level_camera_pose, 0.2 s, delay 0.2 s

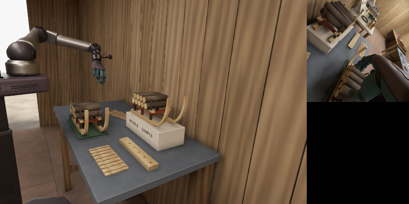R -342 184 1222, -9 99 -6, 54 0 -84, 59, tips 14 10 124, 23 84 125, 6 84 125, -10 40 66, -21 39 59. Base. Camera 465, 1 24 97, 100 -4 0
R415546556491599494554500416059t500500500i500500500m500500500r500500500l500500500 B500500500

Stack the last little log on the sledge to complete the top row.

done
